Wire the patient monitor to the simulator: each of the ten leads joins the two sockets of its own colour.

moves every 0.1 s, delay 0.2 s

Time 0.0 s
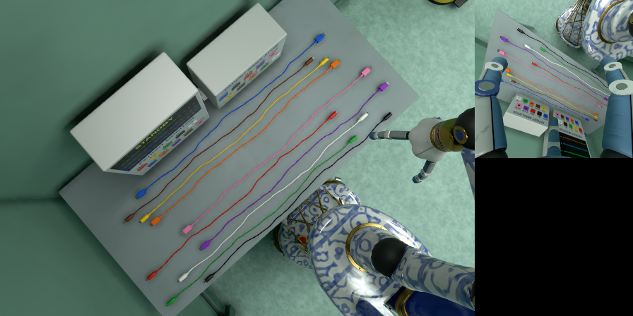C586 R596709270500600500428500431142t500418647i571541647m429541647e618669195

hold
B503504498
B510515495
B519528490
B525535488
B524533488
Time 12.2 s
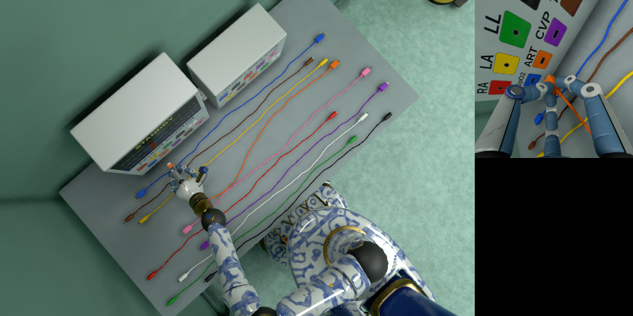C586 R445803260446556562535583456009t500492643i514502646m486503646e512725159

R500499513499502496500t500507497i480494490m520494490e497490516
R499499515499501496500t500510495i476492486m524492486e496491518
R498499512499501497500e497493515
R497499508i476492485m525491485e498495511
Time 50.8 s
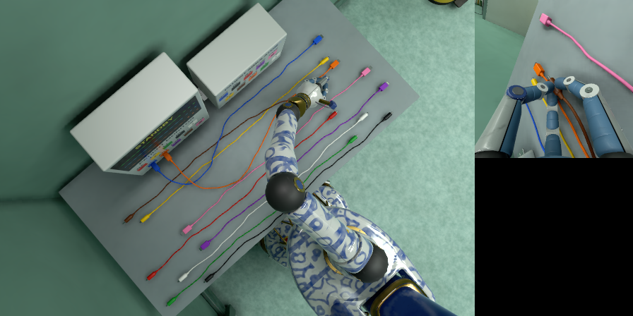C586 R573811335559559556457581460006t500492644i512502646m488504647e524718242

Rt500499500i501500500m499500500
R500500500i501501500m499501500
Rt500498500i501501500m499501500
Rt500497500i502502500m498502500
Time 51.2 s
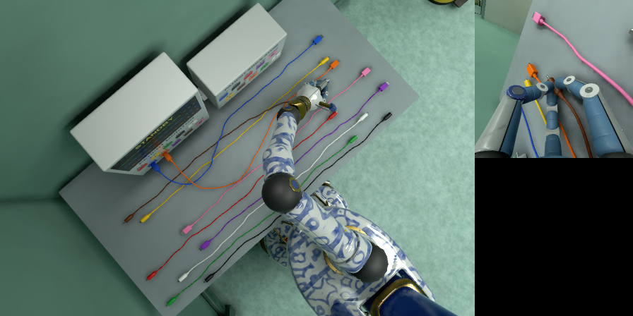C586 R573814334559559556457581460008t500492645i513503647m487504647e522721242

Rt500493501i504504500m495504500
Rt500490501i506507499m492508499
Rt500491502i506508500m492509500
Rt500494501i505509500m493509500
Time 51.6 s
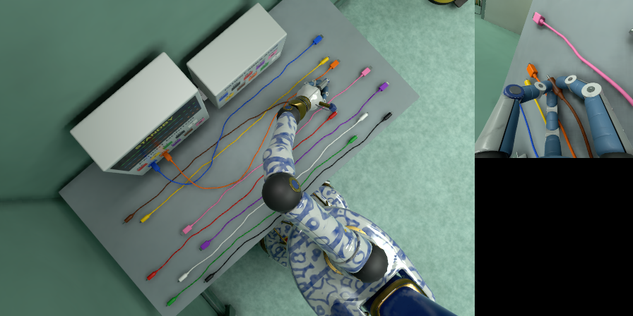C586 R573814334559559556457581460013t500488645i515504647m485504647e523720242

Rt500499501i503508502m496508501
R499496500i502508502
R499491499m499507502
R497485497i501507502m500505502
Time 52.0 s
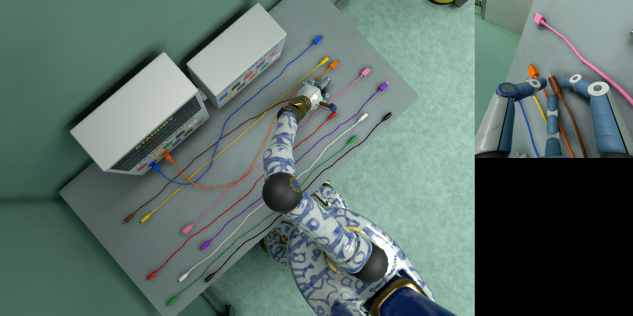C586 R574813334559558556457581460025t500479646i518507645m480508645e523720242

R494481495500501500500i499500501m502498501
R490485492500502500500t500499500i498496500m503496500
R488492490500502500500
R489496491m502497500
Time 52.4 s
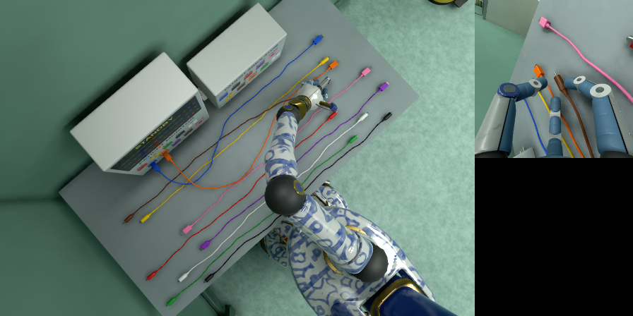C586 R572808333559559555457581460031t500480647i520515647m479515647e524715240

R493498494500501500500
R496499497500501500500
R498500499
hold
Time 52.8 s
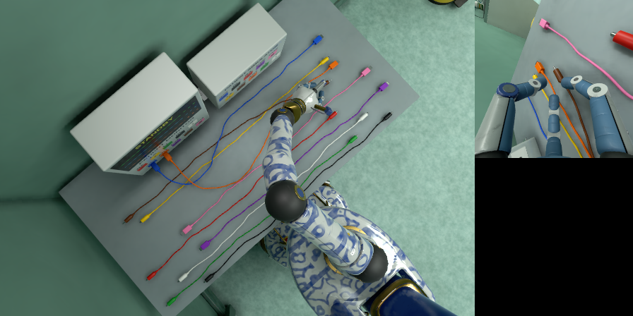C586 R568805329560559554456581461026t500479647i518511647m482511647e524712237

hold
R504503504500504500500
R508506508500508500500
R512508512500511500500
